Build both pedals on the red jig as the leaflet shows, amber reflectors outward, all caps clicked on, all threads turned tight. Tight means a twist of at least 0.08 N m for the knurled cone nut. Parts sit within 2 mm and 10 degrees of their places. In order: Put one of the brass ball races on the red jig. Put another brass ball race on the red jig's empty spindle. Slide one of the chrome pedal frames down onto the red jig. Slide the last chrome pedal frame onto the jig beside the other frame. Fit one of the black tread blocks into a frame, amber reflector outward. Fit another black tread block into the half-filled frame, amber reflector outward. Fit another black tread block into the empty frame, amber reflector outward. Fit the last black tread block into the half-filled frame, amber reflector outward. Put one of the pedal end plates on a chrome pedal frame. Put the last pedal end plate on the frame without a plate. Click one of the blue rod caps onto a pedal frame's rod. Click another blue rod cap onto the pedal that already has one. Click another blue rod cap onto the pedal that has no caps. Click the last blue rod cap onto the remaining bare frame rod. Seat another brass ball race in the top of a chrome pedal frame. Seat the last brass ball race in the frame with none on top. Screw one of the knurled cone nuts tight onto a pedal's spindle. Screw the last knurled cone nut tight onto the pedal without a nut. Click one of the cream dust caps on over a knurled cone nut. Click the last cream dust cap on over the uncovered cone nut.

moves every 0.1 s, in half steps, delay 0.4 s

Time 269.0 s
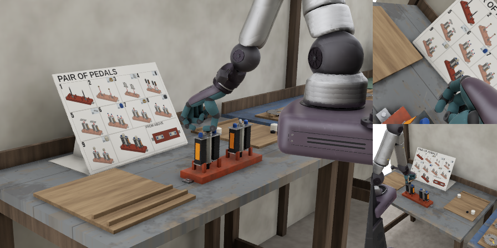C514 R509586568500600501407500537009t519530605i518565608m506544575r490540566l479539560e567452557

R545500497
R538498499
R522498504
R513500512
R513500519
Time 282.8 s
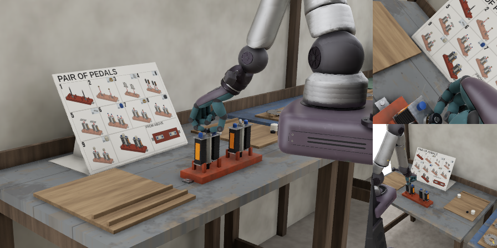C514 R515587571500600501407500537005t517532607i518561608m506544575r490540566l479539560e570453559

R503500497500536500500t502517492i503484491m500500497r500500497l501501497
R501500496500542500500t501517492m500500497
R503500497500546500500m500500497r500500497l500500498
R504500499500546500500m500500497l500500498
R504502499500546500500m500500497r499500497l500500498
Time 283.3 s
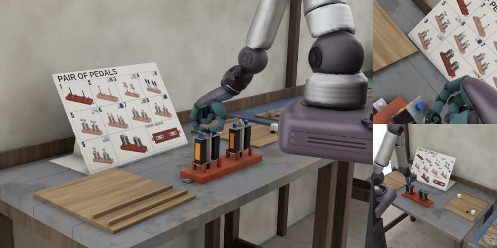C514 R515588571500600500410500544005t519532606i521561608m507544571r491540562l479539556e568452558

R504502499500546500500
R506502500500548500500m500500497r500501498l500501498
R506502502498548499500
R508502502498540499500
Rt508517490m500501499r499501499l500501499
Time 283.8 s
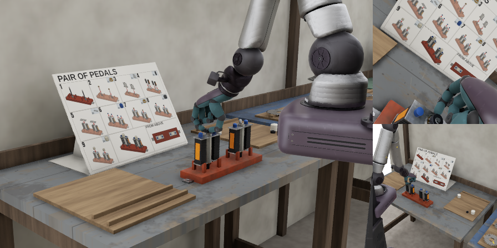C514 R514587570500600501428499570005t514533606i518561608m507544566r490540558l479540553e558451549

R510502503500512500500
hold
Rr500502499
hold
R510500503t506513493i502487493r500501500
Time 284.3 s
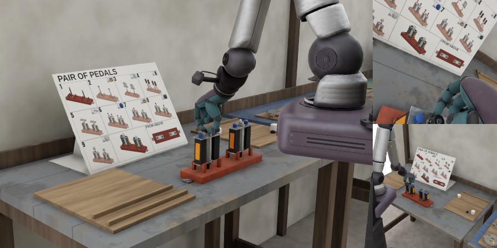C514 R514587570500600500448500585005t513532607i518561608m507544563r490541557l479541551e552451541

Rt502505498i500495498r500499500
R510498503t500499500i500501500
Rt500496500i500503500r500499500
Rt499494500i500505500
R504498501t501493500i499507499m500499505r500499502l501498502
Rt502497500i499505500m500498507r500499506l500498505
Rt503499500i499502500m500498508r500499505l500499504
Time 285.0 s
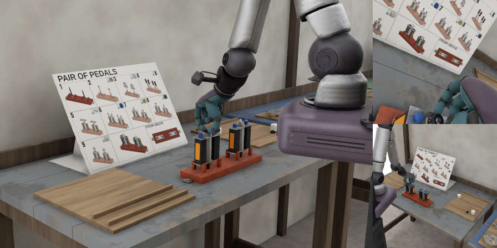C514 R514587570500600501449500586006t514532607i518561608m507545563r490542556l478542551e552451541

Rm500500506l500499506
Rt502500500m500501504r500500505
Rl501500504
R500496500m500500502l501500502
R500494500
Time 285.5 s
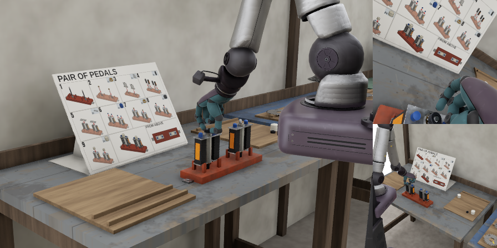C514 R515587570500600500450500587015t515525607i517569608m507543569r490540561l478540555e552450541

R502488501r500500501
R502486499
R504478501
R503472503
R510468524500504500500
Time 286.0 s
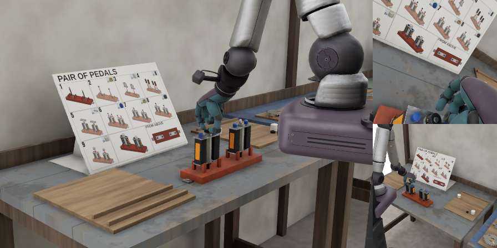C514 R515587570500600500450500587015t517525607i517568608m507543574r490540565l479539559e552450540

R522470552500508500500
R535482586500518500500
R544496611500528500500e509506534
R553510624500542500500e486516548
R556520629500554500500e468524553
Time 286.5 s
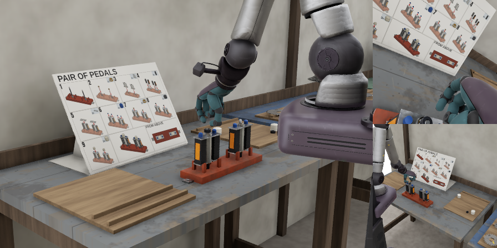C514 R515582572500600500451500587015t517526607i517568608m507543574r490540566l479539560e557448536

R560526628500564500500e451530552
R561530625500568500500
R564532623500570500500
R564534621502570499500
R567536620502568499500
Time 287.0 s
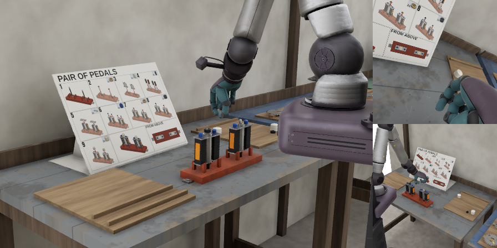C514 R525582596500600500475500597015t517526607i517568608m507543574r490540566l479539560e558449542

R569536619502568499500
R572538617502570501500
R574538616500570500500
R575540612500570500500
R578540611500570500500
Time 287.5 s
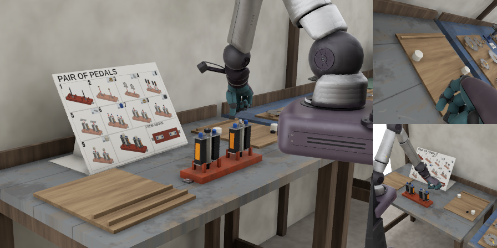C514 R538590622500600500525500597015t517526607i517568608m507543574r490540566l479539560e545458553

R578540609500570500500
R581540607500568500500
R583538606500564500500
R586538605502558501500
R581536599502548501500e542596571
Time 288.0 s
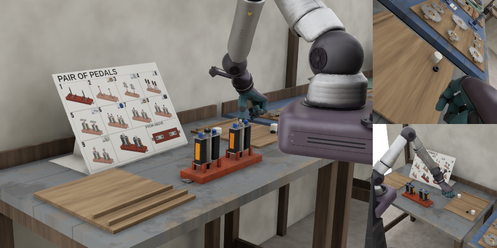C514 R553598646500600500569500572015t517526607i517568608m507543574r490540566l479539560e547471574

R574532587502534501500e537588557
R559524570502520501500
R544516549502510501500
R530510532
R520506518
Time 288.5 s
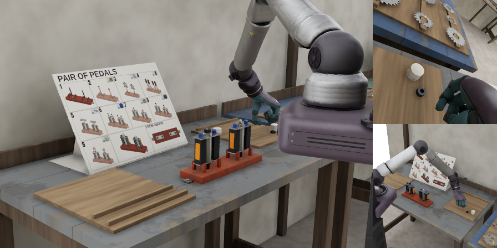C514 R570606669500600500593500537015t517526607i517568608m507543574r490540566l479539560e557490593

R512502510
hold
hold
hold
hold
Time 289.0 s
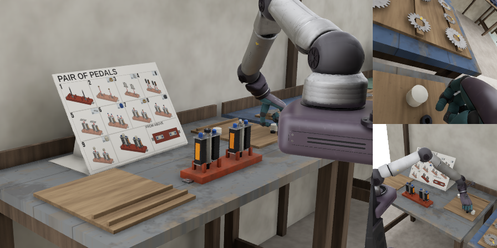C514 R578610678500600500595500531015t517526607i517568608m507543574r490540566l479539560e562501599

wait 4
R501510498
R501522498
R501532498
R501530498
R501522498
R501516496
hold
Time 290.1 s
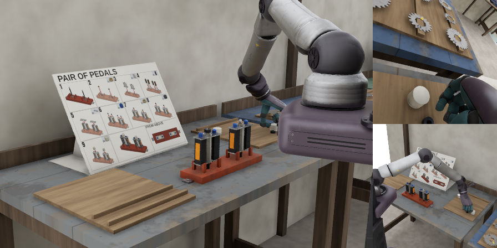C514 R578611678500600500595500531015t517526607i517568608m507543574r490540566l479539560e563503600

hold
hold
R502500499t501505500i501495500
hold
R502498499
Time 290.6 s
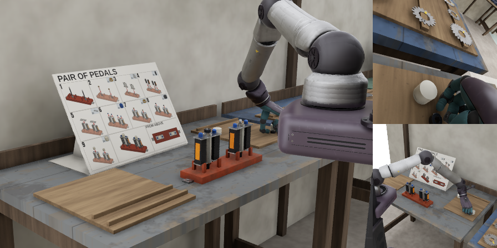C514 R579616678500600500595500531015t517526607i517568608m507543574r490540566l479539560e563506601

Ri500496501
Ri500496501
Rt499502500i500495500
Rt500499500i500499500
Rt500502498i500498498m500500499r500500499l500500499
Rt501505497i501496497m500500497r500500497l500500497
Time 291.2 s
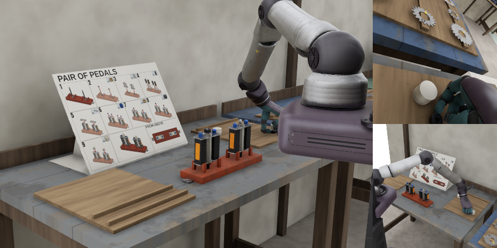C514 R579616679500600500595500531008t518530607i518563608m507543574r490540566l479539560e563506601

Rt501507497i501494497l501500497
R501490498t500505498m500500497r500500497
R501480496t500506498i501493498m500500497r500500497l501501497
R497466489500498500500m500500497
R490454476500494500500i501492497m500500497r500500497
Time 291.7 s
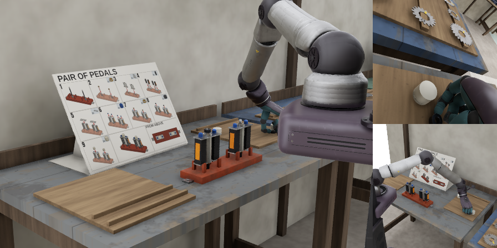C514 R579616679500600500595500531006t518531606i518560607m507543573r490540565l479539559e563506601

R477444451500478500500t500506497m500500497r500500497l500500498e480416463
R463438427500458500500e473390444
R456436408500432500500m500500497r500501497l500500498e470374424
R453440398500412500500e471376414
R454446396500400500500e467390407
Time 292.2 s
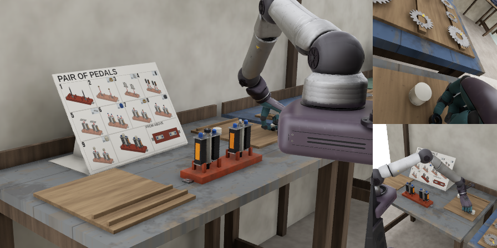C514 R578612677500600500595500532005t518532607i518560608m507543569r490540561l479540554e563502600

R453454398498400499500m500501498r499501499l500501499e449414406
R462468416498420501500e438448421
R475484438496446501500e418484440
R487494459498466501500m500501499r500502499l500501499e377528443
R490490470498474501500e363550443
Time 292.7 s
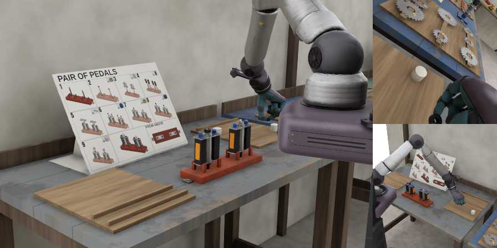C514 R571601663500600501574499567005t518532607i518560608m507543565r491541557l479540552e556478585

R488484476500474500500e381552444
R488480476500474500500e419536455
R490484478502474501500e449526468
R490488476502476501500
R484484464502462501500e476504474
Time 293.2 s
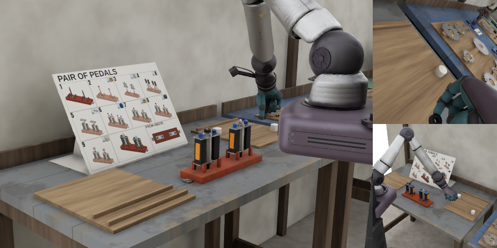C514 R564596648500600499533501594006t518532607i518560608m507545563r490543556l478542551e536475570

R471474437500436500500e481492465
R460466415500412500500e492478462
R454460401502398501500
R451462398501394502500
R450462395499392502500
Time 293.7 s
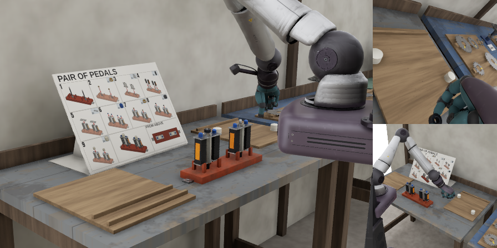C514 R561593643500600500514500599006t518532607i518560608m507545563r490543556l478542551e524481562

R450464393499394502500
R449466389498396501500
R449472391498410501500e519462464
R453482398498434501500e509468455
R464494418498458499500
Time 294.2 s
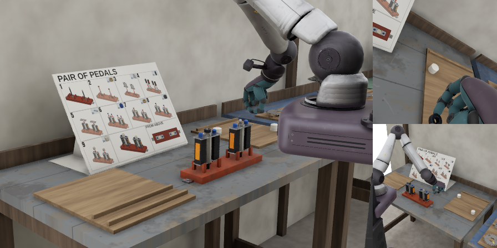C514 R552585623500600501447500585006t518532607i518560608m507545563r490543556l478542551e524475555

R475506443498478499500
R487514467
R494516484
R500512494
R501506498
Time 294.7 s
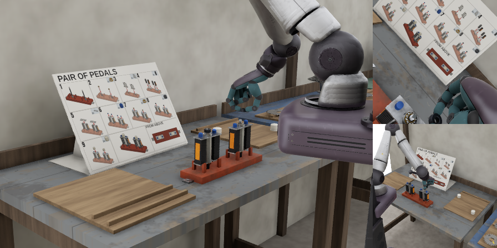C514 R541580602500600500409500542006t518532607i518560608m507545563r490543556l478542551e528467547

hold
hold
hold
R502500499
R502500499502500501500
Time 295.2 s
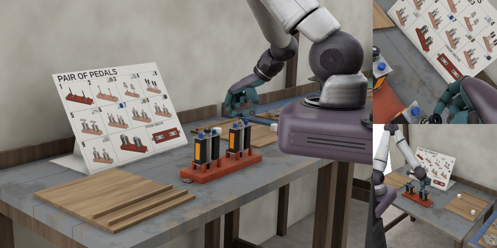C514 R539582598500600500408500538006t518532607i518560608m507545563r490543556l478542551e527467546

R504502501506500502500
R506504502510500501500
R505508504
R504510501506500500500
R502510501
R502508499
R502508499
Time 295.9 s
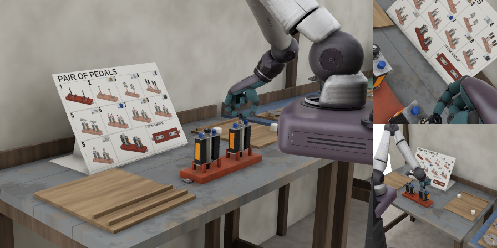C514 R539583598500600502408499538006t518532607i518560608m507545563r490543556l478542551e527468546

R502508499
R502508499
R502508501
Ri502492495
R502504501
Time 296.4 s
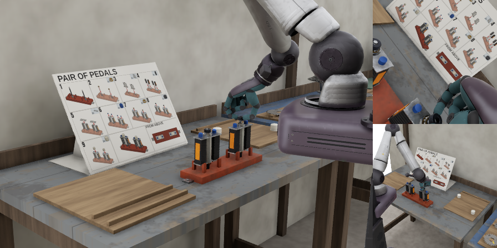C514 R540585599500600505408498538006t518532607i518560608m507545563r490543556l478542551e526469547

R502502501
hold
hold
R501500498496498501500t500503499i500496498
R501498496489498501500t500500499i500499500
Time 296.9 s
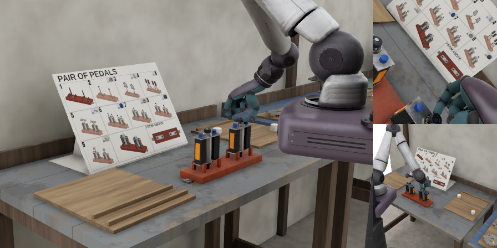C514 R540587599500600505408498538006t518532606i518560608m507545563r490543556l478542551e525470549

R505498491t500498500i500502500
R508496486t500496501i500504500
R513494491t500497500
R518494501t500499500
R521496513i500499499
R523498519
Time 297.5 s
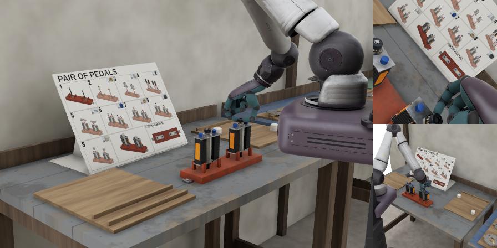C514 R540587598500600501407499537007t518531606i518562608m507545563r490543556l478542551e526470549

R523498521i500495498
R519500520
R494500513i501493498e492508500
R466500509i501495498e484506483
R460498503
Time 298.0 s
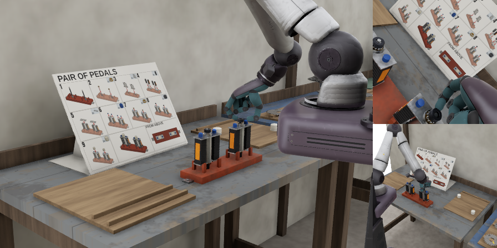C514 R542586598499600500407499537013t518529606i518569609m507545563r490543556l478542551e527470551

R472498496i500502501m500499502r500499502l500499501
R488500490m500499505r500498504l500499503
R490500485i500503501m500499505
R485502479m500500504r500499504l500500503
R480500475m500500502r500500502
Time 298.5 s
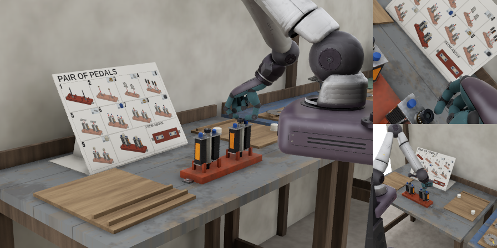C514 R540586602500600500407499537009t518529606i518562606m507545563r490543556l478542551e526471551

R476500474t503502498
R480500477t503503498l501499501
R503502484t502504497
R534500489
R543500496t499500500i499500500m500500503r500500502l500500502
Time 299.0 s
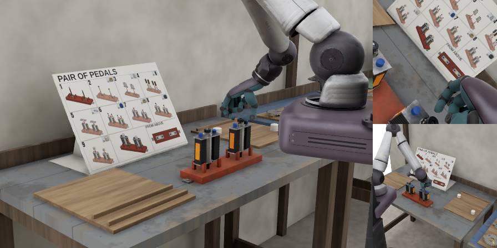C514 R539586599500600500407500538012t516527607i518565608m507544568r490541560l478541554e525470548

R533500501t499499501m500499504l500499502
R518500510m500500504l501499503
R512500516r500500502l500500502
R517500522l500500502
R522500523l500500501
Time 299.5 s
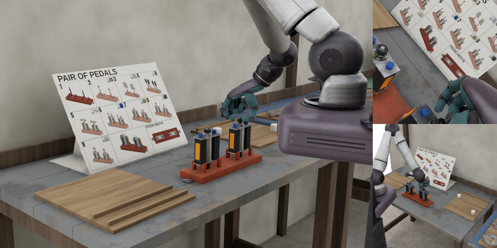C514 R539586596499600501407499537009t519530605i518565608m507544569r490541561l479540556e526469548

R525500522i500496499r500499501e498514522
R519500520e496514520
R494500515i501494499
R466500509
R460500503i500499500
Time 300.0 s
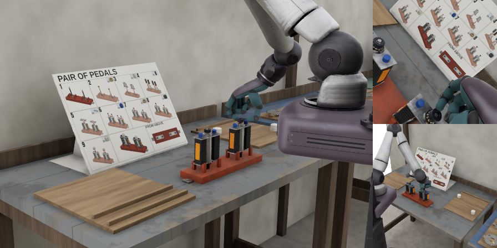C514 R542586598499600500407499537012t518529606i517569608m507544573r490541564l478539559e527470551

R472500496i500501500m499500501r500500501
R486498490i500502500
R490500485
R485500479
R480500475t503502499
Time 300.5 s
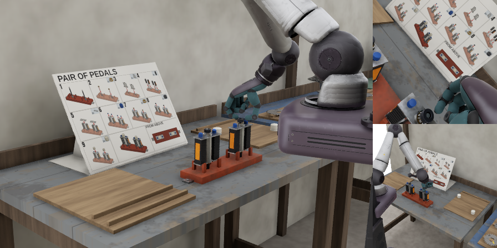C514 R540586602500600500407499537010t518529606i518563608m507544573r490540565l479539559e526471551

R478500475
R480500477t503503498
R505502485t502505497
R534500489
R543500496t499500500
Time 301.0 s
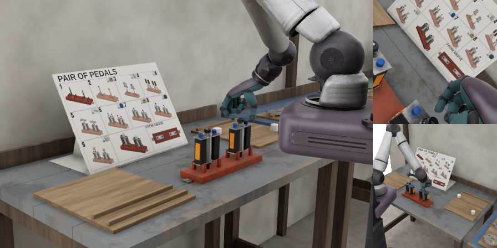C514 R538586599500600500407500537013t516527608i518565608m506544574r490540566l479539559e525470548

R531500501
R518500510
R512500514
R517500522e497512518
R522500523
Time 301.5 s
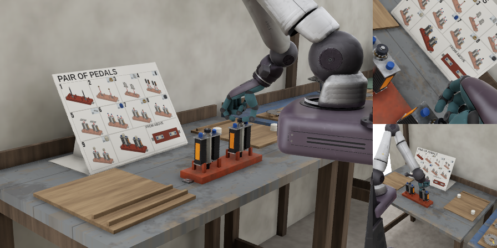C514 R539586596499600501407499537009t518530605i518565608m506544574r490540566l479539559e526469548

R524500524i499496499
R519500520i500495499
R494502515i500494499
R466500509i500495499
R460500503i500498499
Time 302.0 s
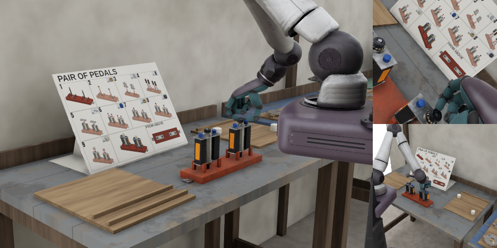C514 R542586598499600501407499537012t517529606i518569608m506544574r490540566l479539559e526470551

R472498496i500501500
R486498490
R488500484
R485500479
R481500473t504501499
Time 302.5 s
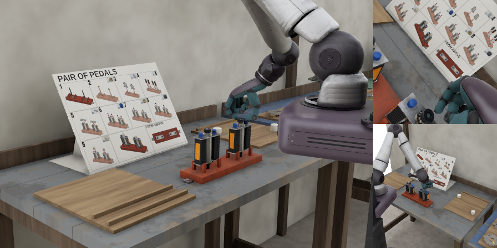C514 R540586601499600500407499537009t517529606i518563607m506544574r490540566l479539559e526471551

R476500474t505502499
R475502478
R479502485t504504498
Rt501502499
Rt499500500
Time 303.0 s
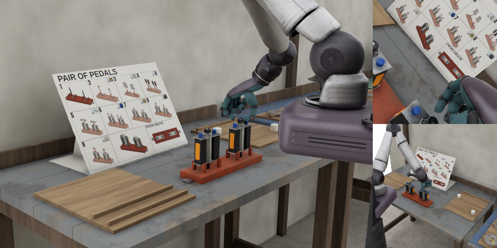C514 R538586599500600500407500537012t515527607i518565608m506544574r490540566l479539559e526470548

Rt498499500
hold
hold
hold
hold
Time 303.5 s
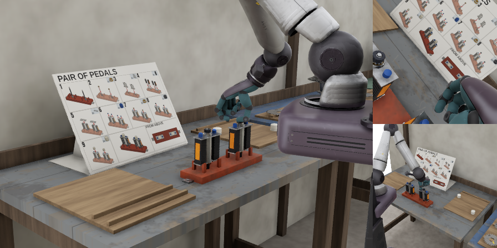C514 R534586596500600500407499537009t520530606i518565608m506544574r490540566l479539559e525469545

R504500501
hold
R504500501
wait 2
R526498497e499506510
R545500497
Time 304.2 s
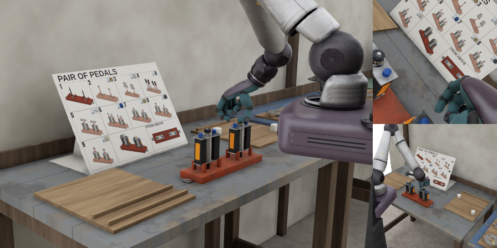C514 R535586596500600500407499537010t518529606i518565608m506544574r490540566l479539559e525469545

R547500497
R530500503
R516500509
R514500515
R519500520
R522500523i500496499
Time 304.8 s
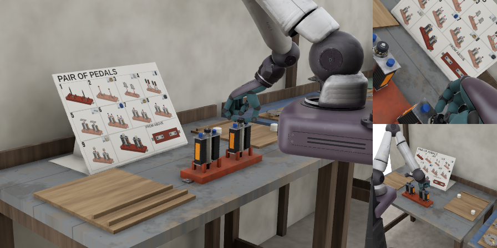C514 R540586596499600500407499537011t518529606i518565608m506544574r490540566l479539559e525470548

R522500523
R519500520i500493498
R492500512
R464500508i501495498
R460500503i500499499
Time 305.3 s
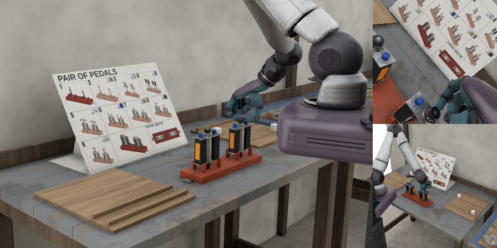C514 R543586599499600501407499537013t518529606i517569609m506544574r490540566l479539559e526471551

R472498496i500501500
R488498490i500502501
R490500485
R485500479
R482500476e490496476
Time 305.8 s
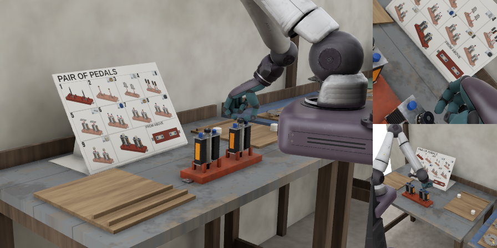C514 R540586602499600500407499537009t518529606i518563607m506544574r490540566l479539559e526471552

R478500475t503502499
R482500478
R503502484t503504498
R532500491
R543500496t499500500
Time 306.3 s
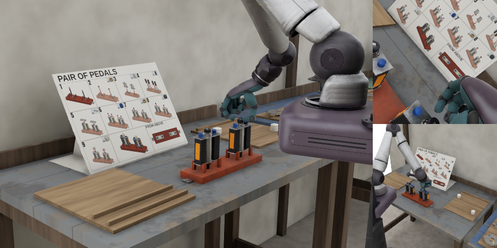C514 R538586599500600500407500537012t516527607i518565608m506544574r490540566l479539559e525470548

R533498501
R519500508
R514500515i499499500
R517500522
R522500525
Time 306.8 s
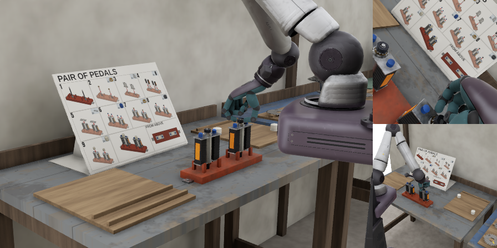C514 R540586596499600500407499537010t518530606i518565608m506544574r490540566l479539559e525470548

R522502523i500495499
R519502520
R494502513i501494498
R466500509
R460498503i500499499e485500475
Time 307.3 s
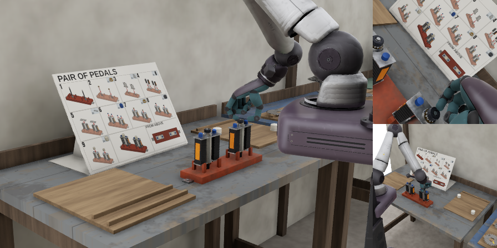C514 R543586599499600501407499537012t517529606i517569609m506544574r490540566l479539559e526471551

R472498496i500501500
R488500490
R490500485
R485500479
R483500474t504501499
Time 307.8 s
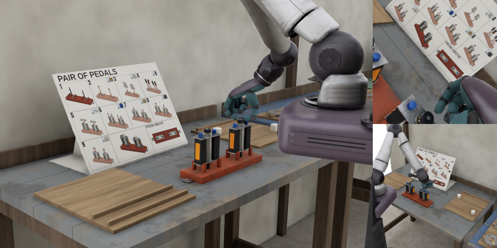C514 R539586602500600500407500537010t517528606i518564607m506544574r490540566l479539559e526471552

R478502475
R480502477t505503498
R503502484
R533500489t501502499
R543498496t499500500
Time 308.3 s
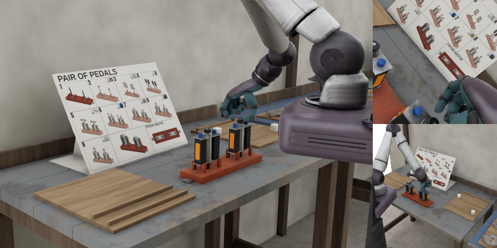C514 R538586599500600500407500538012t515527607i518564607m506544574r490540566l479539559e525470548

R531498501t498499501
R518500510
R514500515
R518500522i499499500
R522500523
